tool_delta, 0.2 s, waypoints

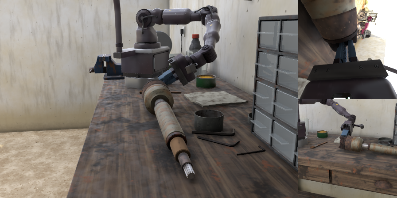R 47 196 1020, -87 49 -6, -48 -87 -13, 9. Camera 1169, -1 25 97, 100 2 0

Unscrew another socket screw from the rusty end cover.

R500499501498500500491
